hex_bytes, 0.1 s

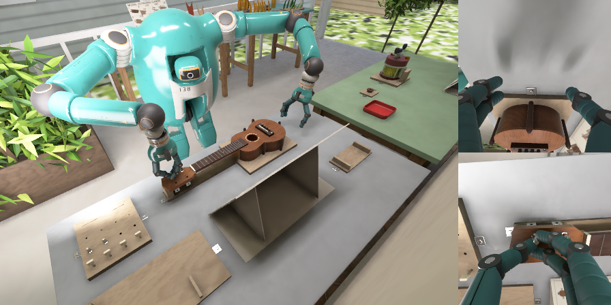R -217 564 502, 1 100 -1, 80 0 60, 0, tips 0 -5 143, 12 9 147, -12 0 143. L 275 590 852, -24 96 -16, 58 1 -81, 89, tips 0 54 145, 12 -53 147, -12 -53 147. Base. Camera 646, -2 68 73, 100 3 0

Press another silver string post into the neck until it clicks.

7FF8047DA800800800FFF8007F28028008197FF8008008008008008008008008004AA800800800800800800800800800800800800
